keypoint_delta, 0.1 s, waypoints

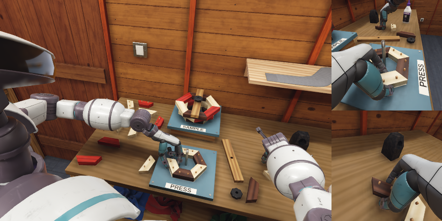R 528 815 710, -8 96 26, 95 0 30, 29, tips 21 24 153, 22 92 155, 9 54 93. L 45 797 663, 14 87 -47, -96 0 -29, 18, tips 22 -31 153, 23 -84 154, 9 -55 79. Base. Camera 839, 1 60 80, 100 -1 0

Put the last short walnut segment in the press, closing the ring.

R501500501496499500504499502t500500500i500500500m500500500 L500503501514501504485501495t502476494i504523493m500500500 B500500500
